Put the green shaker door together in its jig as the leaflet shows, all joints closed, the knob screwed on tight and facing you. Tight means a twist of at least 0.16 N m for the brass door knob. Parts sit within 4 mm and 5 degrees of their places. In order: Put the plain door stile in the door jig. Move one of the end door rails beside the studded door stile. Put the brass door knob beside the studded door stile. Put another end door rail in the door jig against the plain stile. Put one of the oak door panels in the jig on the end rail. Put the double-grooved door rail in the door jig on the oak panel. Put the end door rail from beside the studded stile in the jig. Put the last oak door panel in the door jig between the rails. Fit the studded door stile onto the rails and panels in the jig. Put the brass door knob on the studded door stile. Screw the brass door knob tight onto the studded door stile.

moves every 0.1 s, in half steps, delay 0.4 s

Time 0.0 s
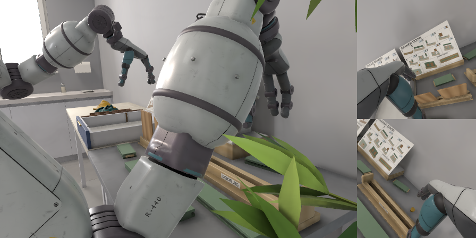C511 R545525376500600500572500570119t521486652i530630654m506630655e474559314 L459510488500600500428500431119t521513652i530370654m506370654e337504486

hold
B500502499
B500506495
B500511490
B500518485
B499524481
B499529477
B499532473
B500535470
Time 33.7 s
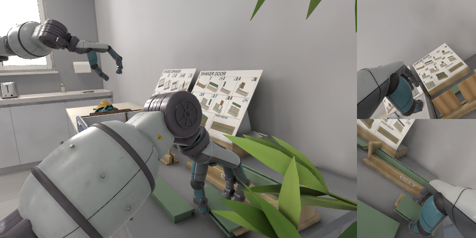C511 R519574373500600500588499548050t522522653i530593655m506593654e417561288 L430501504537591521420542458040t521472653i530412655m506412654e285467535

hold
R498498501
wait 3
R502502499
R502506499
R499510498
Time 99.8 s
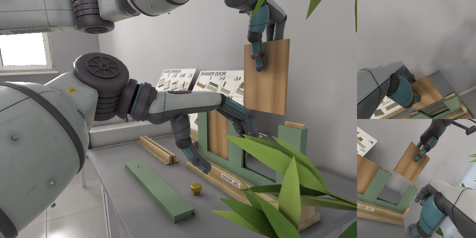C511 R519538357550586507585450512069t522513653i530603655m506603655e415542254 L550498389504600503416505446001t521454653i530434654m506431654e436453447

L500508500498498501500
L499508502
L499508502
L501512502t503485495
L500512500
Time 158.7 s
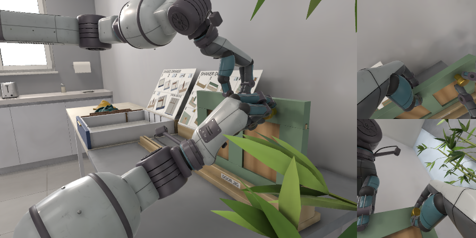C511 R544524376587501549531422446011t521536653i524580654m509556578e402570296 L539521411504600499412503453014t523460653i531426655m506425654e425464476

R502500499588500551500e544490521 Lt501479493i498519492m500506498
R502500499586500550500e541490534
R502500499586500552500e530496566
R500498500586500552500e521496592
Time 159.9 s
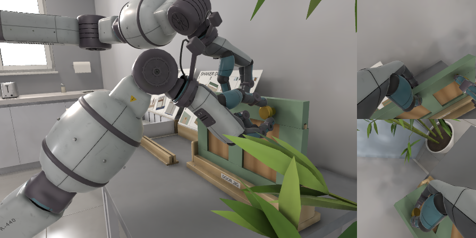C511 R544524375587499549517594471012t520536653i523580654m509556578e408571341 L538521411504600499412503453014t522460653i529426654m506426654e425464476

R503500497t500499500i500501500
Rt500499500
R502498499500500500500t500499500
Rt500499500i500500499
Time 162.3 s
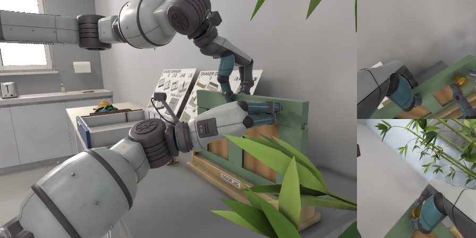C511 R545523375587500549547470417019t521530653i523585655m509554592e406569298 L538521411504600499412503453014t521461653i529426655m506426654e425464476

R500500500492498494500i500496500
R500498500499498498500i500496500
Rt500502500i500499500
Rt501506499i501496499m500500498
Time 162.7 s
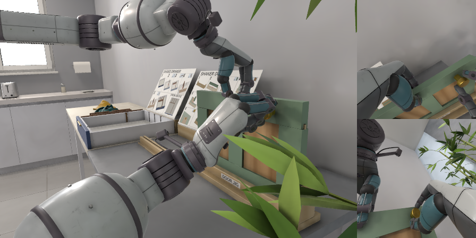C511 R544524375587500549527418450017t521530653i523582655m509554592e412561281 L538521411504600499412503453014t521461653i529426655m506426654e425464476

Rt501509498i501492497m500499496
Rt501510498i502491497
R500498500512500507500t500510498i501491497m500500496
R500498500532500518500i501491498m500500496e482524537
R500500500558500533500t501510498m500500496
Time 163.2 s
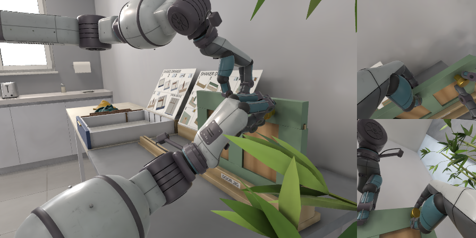C511 R544524375587499550527417451015t521531653i523579655m509554592e413559279 L538521411504600499412503453014t521461653i529426655m506426654e425464476

R500500500580500545500m500500496e457552596
R498500501593500554500
R498500501600500556500t503510498m500500496e469540613
R498498501600500558500e483528611
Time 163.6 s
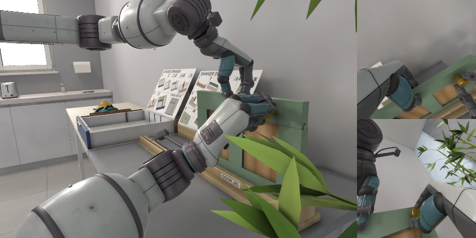C511 R545524375587499550531424444013t520532653i524577654m509554587e412561282 L539521411504600499412503453014t521461653i529426655m506426654e425464476

R499498498600502558500e496518607
R499502498598500559500m500502498
R500500500598500559500e513504609
R501500502598498559500e523496606
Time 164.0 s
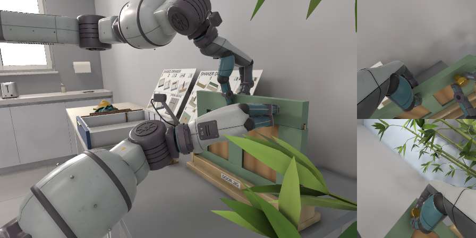C511 R545524375586498550549483415013t520532653i524577654m509554582e404571302 L538521411504600499412503453014t522461653i529426655m506426654e425464476

R500498500597498559500e530486608
R500498500597498559500e533480611
R500496500598500559500e539472605
R500500500591498555500t504510498i501492498e543474569
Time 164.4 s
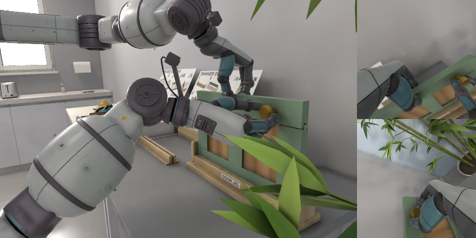C511 R545524375587497549541559431013t520532653i524577654m509555579e403574324 L538521410504600499412503453014t522461653i529426655m506426654e425464475

R501500498578498546500e540480530
R503498495555498532500t502505499i501496499e531488499
R503498495528500517500t499500500i500499500
R501498496496500499500t499499500i500499500
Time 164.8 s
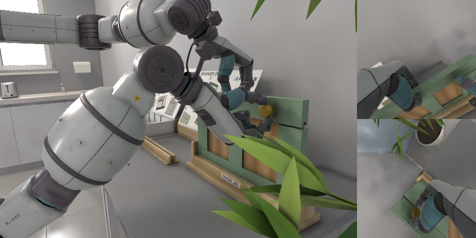C511 R544524375587498549514597480013t520533653i524577654m509556579e409570345 L538521411504600499412503453014t522461653i529426655m506426654e425464475

R501500498468500482500t500498500i500499499e496508459
R501500498440500467500t500498500i500500499
R501500498418502455500t500498500e484518409
R499498498405502447500t500497500i500502500
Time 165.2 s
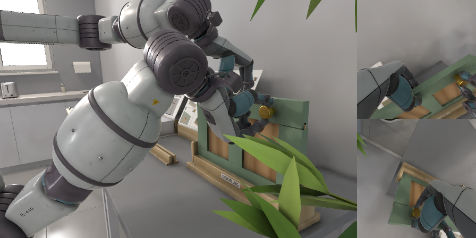C511 R544524376587498549485594529014t520533653i523579655m509556579e414568349 L539521411504600499412503453014t522461653i529426655m506426654e425464476

R499498498402502441500t500498500i500502500e479512392
R498498501400502442500t501500500i499503500m500500501e481506393
R498500501400502442500i499504500m500499507e470508425
R498500501402500441500m500500507
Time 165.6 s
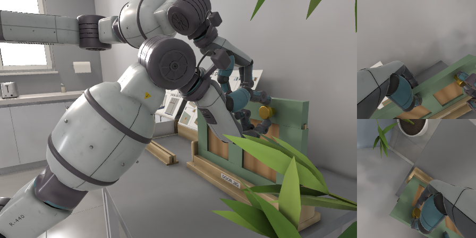C511 R545524375587499550500600502016t520531653i523580654m509556579e412570338 L538521411504600499412503453014t522461653i529426655m506426654e425464476

R498502501402500441500m500500507
R500498500401500439500m500500507e487490414
R500500500402502441500m500498505e502480408
R500502500402500441500m500500504
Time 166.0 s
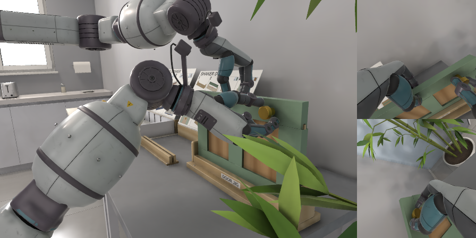C511 R545523375587500549538564433019t520530653i523584654m509555581e409572318 L538521411504600499412503453014t521461653i529426655m506426654e425464476

R500502500402500441500e527460392
R500502500407498446500t500499500i500498500m500501502
R500500500419498453500i501496500
R500502500444498466500
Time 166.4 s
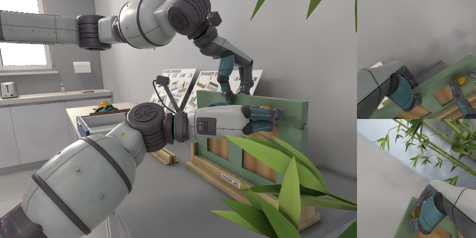C511 R545523375587500549549490413020t521530653i522586654m509554590e406570302 L538521411504600499412503453014t521461653i529426655m506426654e425464476

R500502500474498483500i501496500
R500498500494498493500i500497500
Ri500497500
Ri500497500
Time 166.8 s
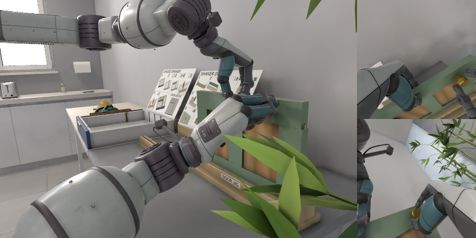C511 R544524375587500549535431437020t521529653i523585655m509555592e412561282 L538521411504600499412503453014t521461653i529426655m506426654e425464476

Ri500496500
hold
Rt501502500i500499499
Rt501506499i501496498m500500497
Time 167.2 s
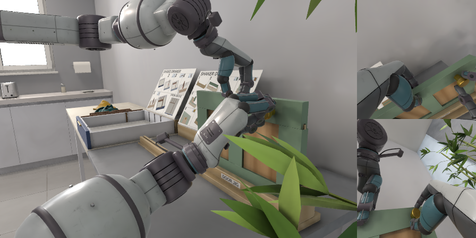C511 R544524375587499549527417451018t521529653i523580655m509555593e414558278 L538521411504600499412503453014t521461653i529426655m506426654e425464476

Rt501510499i501492498m500499496
R500500500512500507500
R500500500533500520500t501508499i501491498m500500496e482526537
R500500500560500534500t501510498i501490497m500500496
R500500500582500547500m500500496e458554598
R500500500595500555500t502510498m500500496
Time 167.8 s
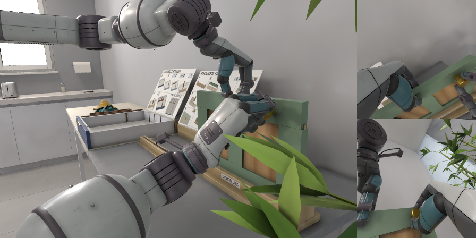C511 R544524375587499550527417451015t521531653i524577654m509555591e414558278 L538521411504600499412503453014t521461653i529426655m506426654e425464476

R500500500600500556500m500500496e471540613
R500500500600500558500e484528609
R500500500600500558500m500500496e496518607
R498500501598500559500e503512610
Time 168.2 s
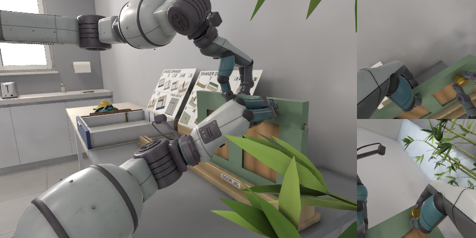C511 R545524375587499550539440430013t520532653i524576654m509554586e409566290 L538521411504600499412503453014t521461653i529426655m506426654e425465476

R498500501598500559500e513504609
R501498502597500559500m500501499e521496608
R501498502598498559500e526488611
R500498500598498559500e530482610
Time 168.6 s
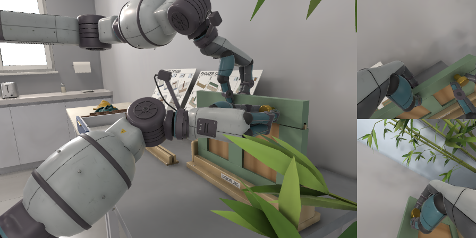C511 R545524375587497550549525416013t520532653i524576654m509554581e404572311 L538521411504600499412503453014t522461653i529426655m506426654e425464475

R499500498598498559500
R502496499589498553500e540474578
R502498499576498545500t504510498i501491498e539478534
R501500498551500531500t502504499i501496499e528488509
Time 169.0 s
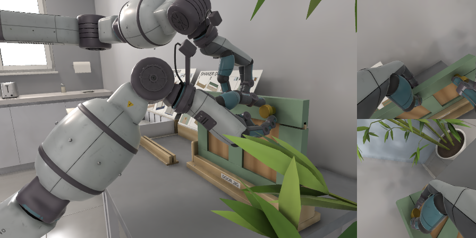C511 R545524375587498549526587458013t519532653i524576654m509555579e407572333 L538521411504600499412503453014t522461653i529426655m506426654e425464475

R503498495525500515500t499500500i500499500
R503498495493500498500t499499500i500500499
R501498498465500481500t500498500
R499500498438500466500t500498500i500499499e484518432
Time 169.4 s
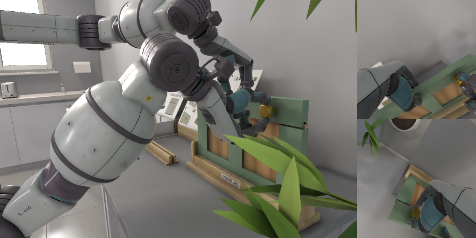C511 R544524376587498549495599512013t519532653i524577654m509555579e413568349 L538521411504600499412503453014t522461653i529426655m506426654e425464476

R499500498418502453500t500497500i500500499
R501498498405502445500t500497500i500502500e477518394
R499498498400502442500t500499500
R499498498400500442500e480508389
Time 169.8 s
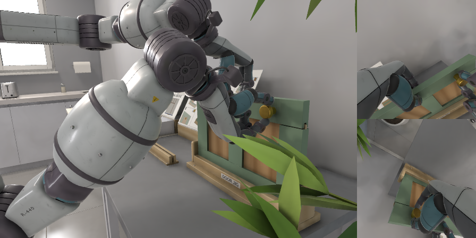C511 R545524375587499549490598519015t519531653i523579654m509555579e414568347 L539521411504600499412503453014t522461653i529426655m506426654e425464476

R498500501402500441500t501501500i500503500m500499504e471508417
R498500501402502441500i499504500m500499508e465508437
R499502502402502441500t501501500m500498509
R498498501402502441500t501501501i499502501m499500508e486492417
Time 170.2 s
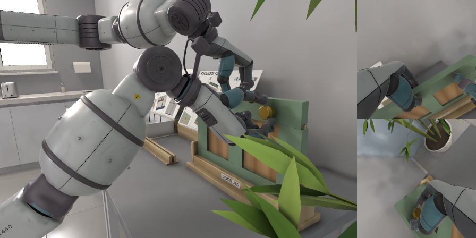C511 R545524375587500549519592467019t519529653i523581654m509555579e410571328 L538521411504600499412503453014t522461653i529426655m506426654e425464476

R500500500402500441500m499501506e502480401
R500502500402500441500m500500503e515470394
R500502500402498441500t501502500i500499500m500500503
R500504500409498445500i501495500e536452394
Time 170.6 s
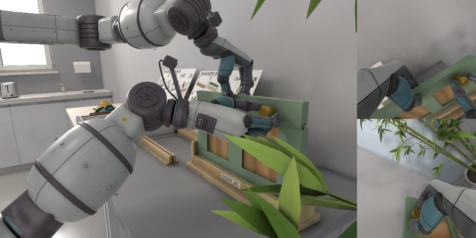C511 R545524375587500549546537419019t520529653i523584654m509554585e405572313 L538521411504600499412503453014t521461653i529426655m506426654e425464476

R500502500422498454500i501493500m500501501
R500500500447498468500i501494500
Ri500494500
R502500499494498495500i500494500
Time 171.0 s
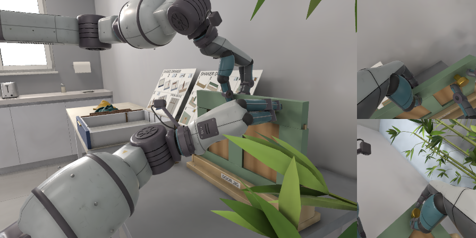C511 R545523375587500549544459420020t521530654i522586655m509554592e408567293 L538521411504600499412503453014t521461653i529426655m506426654e425464476

Rt500504499i500496499
Rt500508498i501492497m500500497
R500500500505500503500t501512497i502489496m500499496
R500500500525500514500m500499496
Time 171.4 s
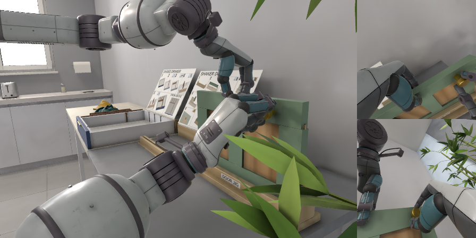C511 R544524376587499549527417451015t521531654i523580655m509554593e414559279 L539521411504600499412503453014t521461653i529426655m506426654e425464476

R500500500547500526500t501511498m500500496
R500500500573500541500m500500496e461550587
R500498500590500551500m500500496
R500498500598500557500e465544615
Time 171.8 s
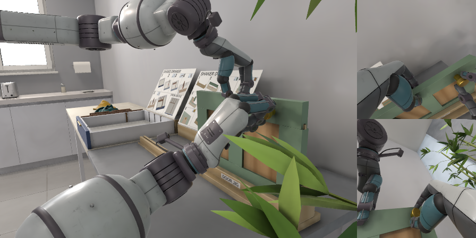C511 R544524376587499550527418450013t521533653i523578655m509554590e414559279 L538521411504600499412503453014t521461653i529426655m506426654e425464476

R500500500600500558500m500500496e477532613
R499500498600500558500e490522607
R498502499598500559500t503512498m500500496e500514608
R498500501598500559500e511506607
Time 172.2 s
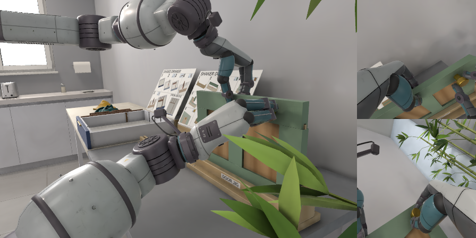C511 R545524375587498550544456422012t520533653i524577655m509554585e407568294 L538521411504600499412503453014t522461653i529426655m506426654e425465476

R501498502598500559500m500501498e519498609
R501500502598500559500e524490612
R500500500597500559500
R500498500597498559500e537474612
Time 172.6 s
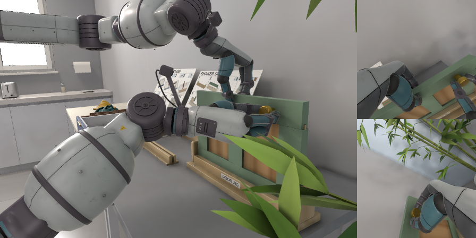C511 R545524375587498550548534419013t520532653i524577655m509554581e403573316 L538521410504600499412503453014t522461653i529426655m506426654e425465475

R500498500596498557500e543472583
R502498499584498551500e543476541
R501498498566498539500t503508498i501493498e536484508
R503498495538500522500t501502500i500497500
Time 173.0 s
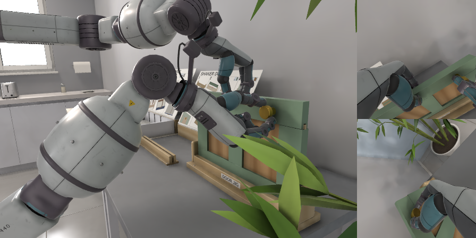C511 R545524375587498549522591465013t520533653i524577655m509555579e406572338 L538521411504600499412503453014t522461653i529426655m506426654e425464475

R501500496510500507500t500499500i500499500e511500486
R501498498478500490500t500498500i500499499
R501500498450500473500i500499499
R501500498426502459500t500498500i500500499e483518420
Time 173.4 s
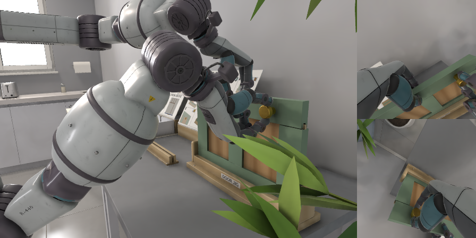C511 R545524376587499549491598518012t520534653i524578655m509555579e413568349 L538521411504600499412503453014t522461653i529426655m506426654e425464476

R501500498410502449500t500496500i500502500
R499500498402502443500i499506500m500499505e479514392
R498500499400500442500t501499500i499506500m500499508
R498500501400500442500i499503500m500499509
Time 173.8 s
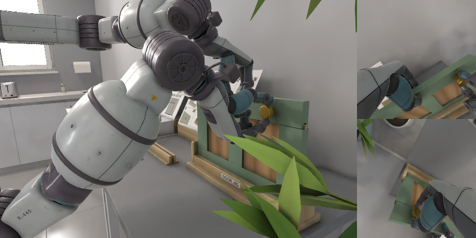C511 R545524376587499549493599514015t520532653i523580655m509555579e414569344 L538521411504600499412503453014t522461653i529426655m506426654e425464476

R498498501402502441500m500500504e465508437
R498500501402502441500t501501500m500500503
R499500502402500441500m500500503e481496422
R500500500399500440500e499484404
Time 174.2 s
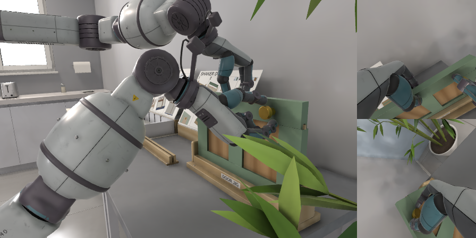C511 R545524375587500549528583451020t520529653i522585655m509554584e410571324 L538521411504600499412503453014t521461653i529426655m506426654e425465476

R500500500401500439500m500500503e509474397
R498502501402500441500m500501502e521464394
R498502501404500443500i500498500
R500504500414498450500i501495500e540446401
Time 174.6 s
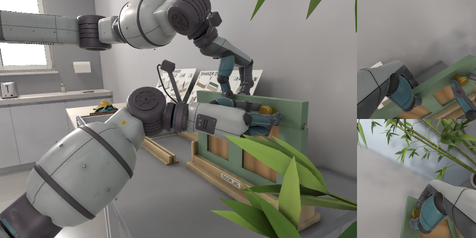C511 R545524375587500549548518414020t521530653i522586655m509554590e406572309 L538521411504600499412503453014t521461653i529426655m506426654e425464476

R501500502432498460500i501495500
R502498499462498476500i501495500
Ri500495500
Ri500495500
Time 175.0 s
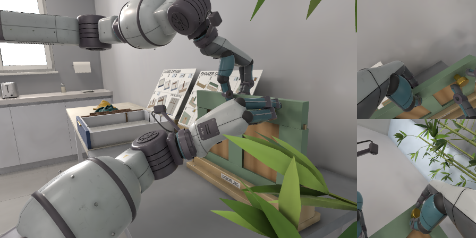C511 R545523375587500549542450424020t522530653i522586655m509554592e410565289 L538521411504600499412503453014t521461653i529426655m506426654e425464476

Rt500501500i500499500
Rt500505499i501496499m500500499
R500500500513500509500t500509498i501493497m500499496
R500500500533500520500t500511498i501491497
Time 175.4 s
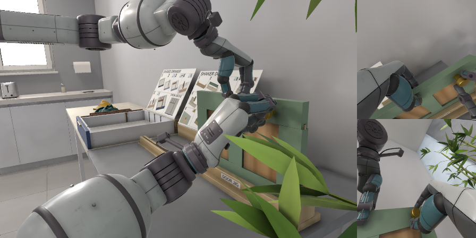C511 R545524375587499549527417451017t522530653i523579655m509554593e415558278 L538521411504600499412503453014t521461653i529426655m506426654e425464476

R498500501560500534500t501510498m500500496e464546571
R500500500582500547500t502510498i501490498m500500496
R500500500597500553500m500500496e460552612
R500500500600500556500m500500496
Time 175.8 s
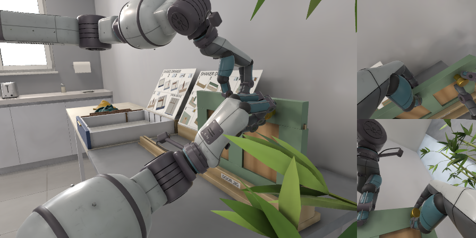C511 R545524375587499549528419449014t521532653i524577655m509554591e414559279 L538521411504600499412503453014t521461653i529426655m506426654e425464476

R499500498600500558500e482528609
R499500498600500558500i501491497m500500496e494520606
R498498501598500559500e506510605
R498500501598500559500t503511498m500501497e513504607
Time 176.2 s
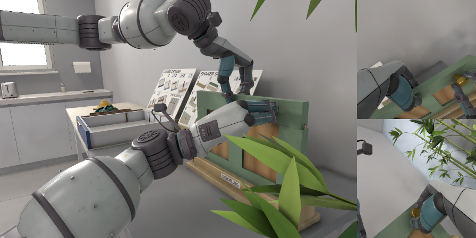C511 R545524375587499550544456422013t521532653i524577655m509554586e407568296 L538521411504600499412503453014t521461653i529426655m506426654e425464476

R501498502598500559500
R500500500598498559500e526490609
R500500500598498559500t504511498i501492498m500501499e533482607
R499498498598498559500
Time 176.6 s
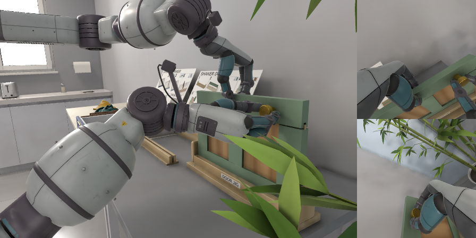C511 R545524375587498549545543422013t520532653i524576654m509554581e404573317 L538521410504600499412503453014t522461653i529426655m506426654e425464475

R502498499590498553500e540472578
R502498499576498545500t503509498e537478533
R501500496551498531500t501504499i501496499
R502498493525500515500t499500500i500499500e516492504
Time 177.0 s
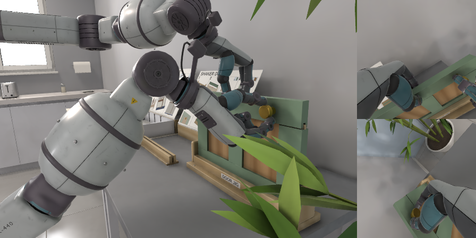C511 R545524376587498549517595473013t520532653i524577654m509555580e408572339 L538521411504600498412503453014t522461653i529426655m506426654e425464476

R503500495493500498500t499499500i500500499
R501498498465500481500t500498500i500500499
R501500498438502466500e487518433
R499500498416502454500t500498500i500501500
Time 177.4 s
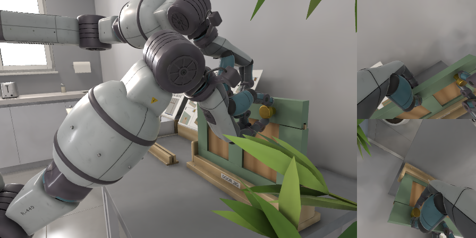C511 R545524376587498549487596526014t521533653i523578655m509556579e414567350 L539521411504600499412503453014t522461653i529426655m506426654e425464476

R499500498405502445500t500496500i500503500e477518394
R499498498400500442500t500498500m500500501
R499500498400502442500i499503500m500499503e479506392
R498498501402502441500t501501500i499503500m500499507e472506419
